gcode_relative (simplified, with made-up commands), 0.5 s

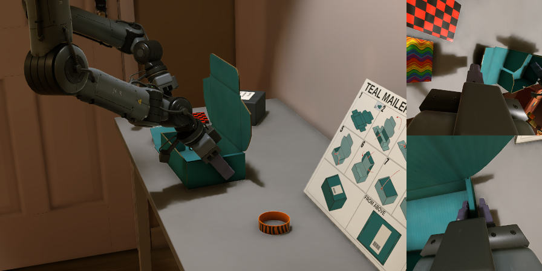R 419 -136 34, 59 2 -81, 3 -100 0, 25. L 396 255 49, 22 -46 -86, 3 -88 47, 0. Base. Camera -63 -1580 706, 27 90 -36, 95 -30 -4

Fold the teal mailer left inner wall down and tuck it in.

T1 G91 G1 X-3.0 Y0.8 Z-14.1 A0.0 B0.0 C0.0 S22.3
T2 G91 G1 X1.8 Y-19.4 Z-17.3
